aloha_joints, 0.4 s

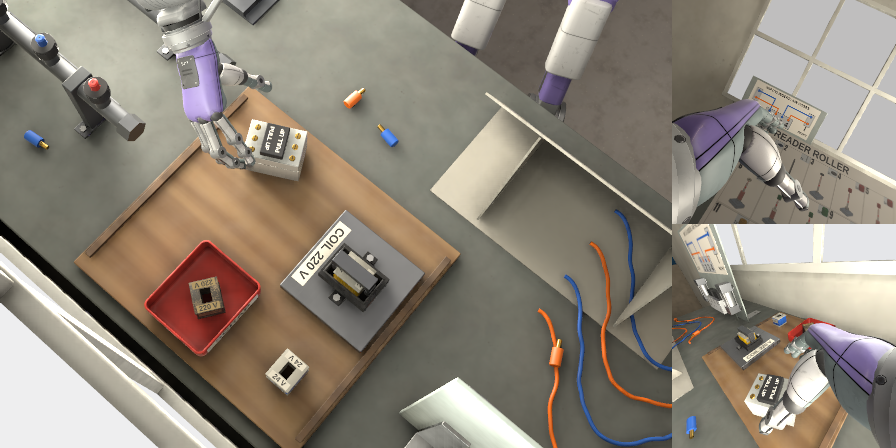R joints 35 52 3 82 95 -69 -6, 494 -354 121, -8 64 -77, 99 12 0, 96, tips 15 -12 123, 21 104 125, 4 106 125, -13 105 122. L joints 12 18 49 123 100 -71 10, 381 303 271, 37 -88 -30, -89 -25 -37, 96, tips 15 12 123, 21 -106 124, 4 -106 125, -13 -107 122. Torso joints 451. Base. Camera 913 -144 1125, -30 -5 -95, -33 94 5
[0.201, 0.314, 0.862, 2.154, 1.753, -1.241, 0.183, 1.00, 0.015, 0.012, 0.123, 0.021, -0.106, 0.124, 0.004, -0.106, 0.125, -0.013, -0.107, 0.122, 0.615, 0.911, 0.047, 1.432, 1.650, -1.213, -0.101, 1.00, 0.015, -0.012, 0.123, 0.021, 0.104, 0.125, 0.004, 0.106, 0.125, -0.013, 0.105, 0.122, 0.451, 0.000, 0.000, 0.000]

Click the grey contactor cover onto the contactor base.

[0.201, 0.314, 0.862, 2.153, 1.753, -1.240, 0.183, 1.00, 0.015, 0.012, 0.123, 0.021, -0.106, 0.124, 0.004, -0.106, 0.125, -0.013, -0.107, 0.122, 0.610, 0.898, 0.041, 1.425, 1.643, -1.203, -0.113, 0.99, 0.015, -0.003, 0.125, 0.021, 0.101, 0.126, 0.004, 0.103, 0.125, -0.013, 0.103, 0.121, 0.451, 0.000, 0.000, 0.000]
